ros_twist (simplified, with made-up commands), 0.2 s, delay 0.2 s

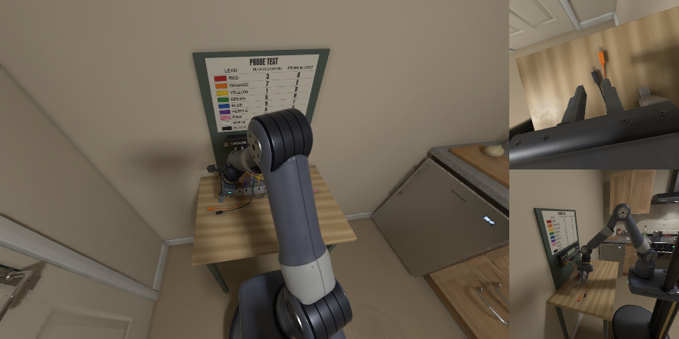R 487 230 986, -1 42 -91, 100 2 0, 28. Base. Head -8 45. Camera 21 143 1609, 70 -10 -71, -14 -99 0

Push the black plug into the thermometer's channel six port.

twist: {linear: {x: -0.001, y: 0.011, z: -0.096}, angular: {x: 0.00, y: -0.01, z: 0.10}}
gripper: {position: 0.028}
cmd_vel: {linear: {x: 0.000, y: 0.000}, angular: {z: 0.00}}
head: {pan: 0.00, tilt: 0.00}
